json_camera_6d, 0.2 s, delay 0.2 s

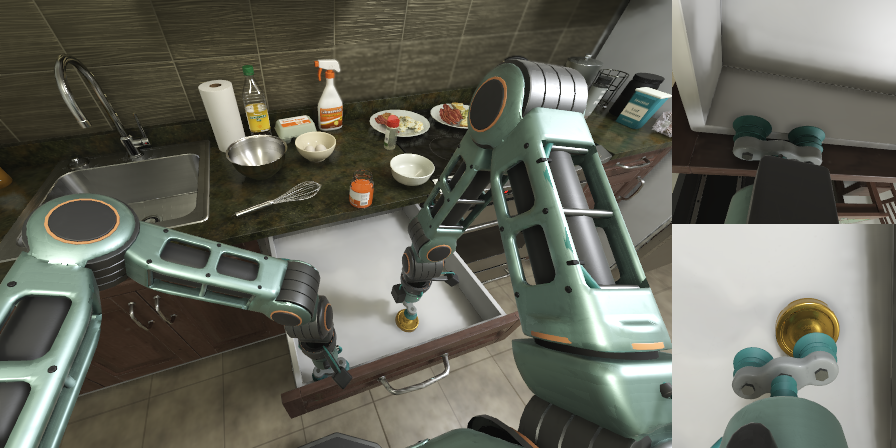R 184 214 714, 0 70 71, 29 68 -67, 0. L -8 312 570, 20 81 55, 94 -32 12, 40. Camera 704, 0 -70 -71
{"right": {"position": [0.184, 0.214, 0.714], "rotation": [0.956, -0.209, 0.204, 0.292, 0.680, -0.673], "gripper": 0.000}, "left": {"position": [-0.008, 0.312, 0.570], "rotation": [-0.276, -0.496, 0.823, 0.939, -0.321, 0.122], "gripper": 0.040}}

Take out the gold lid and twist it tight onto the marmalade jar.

{"right": {"position": [0.183, 0.237, 0.738], "rotation": [0.957, -0.209, 0.203, 0.291, 0.682, -0.671], "gripper": 0.000}, "left": {"position": [-0.008, 0.312, 0.570], "rotation": [-0.275, -0.496, 0.824, 0.940, -0.320, 0.121], "gripper": 0.040}}
